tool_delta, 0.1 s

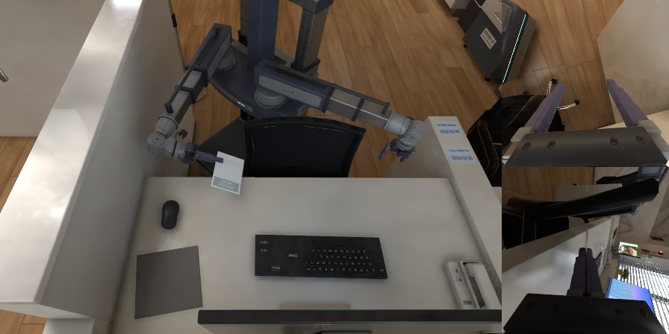R -108 927 620, 91 41 -2, 40 -91 -5, 0. L 634 1066 731, 8 99 15, 98 -5 -19, 80. Camera 1782, 1 84 54, 100 -1 0

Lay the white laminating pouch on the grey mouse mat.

R486499499500495501500 L500500500
